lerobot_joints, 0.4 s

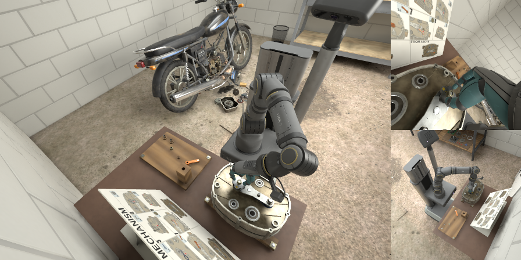R joints -34 8 0 87 -36 103 114, 403 104 137, 1 -5 -100, 13 -99 5, 13, tips 12 21 104, 13 58 106, 6 36 60. Torso joints 351. Base. Camera 700 189 695, -52 -44 -73, -60 79 -6
{"j1.pos": -34.1, "j2.pos": 8.0, "j3.pos": 0.4, "j4.pos": 87.0, "j5.pos": -35.9, "j6.pos": 103.0, "j7.pos": 114.4, "grip.pos": 16, "thumb_x.pos": 12.3, "thumb_y.pos": 21.4, "thumb_z.pos": 104.2, "index_x.pos": 12.8, "index_y.pos": 57.6, "index_z.pos": 105.6, "middle_x.pos": 5.5, "middle_y.pos": 35.8, "middle_z.pos": 60.4, "t1.pos": 350.9, "forward.pos": 0.0, "left.pos": 0.0, "turn_left.pos": 0.0}

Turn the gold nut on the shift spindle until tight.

{"j1.pos": -36.9, "j2.pos": -13.2, "j3.pos": -3.1, "j4.pos": 109.3, "j5.pos": -39.5, "j6.pos": 71.3, "j7.pos": 76.6, "grip.pos": 16, "thumb_x.pos": 12.5, "thumb_y.pos": 21.5, "thumb_z.pos": 104.3, "index_x.pos": 13.1, "index_y.pos": 57.7, "index_z.pos": 105.6, "middle_x.pos": 5.5, "middle_y.pos": 36.8, "middle_z.pos": 62.2, "t1.pos": 351.6, "forward.pos": -0.1, "left.pos": -0.1, "turn_left.pos": 0.0}
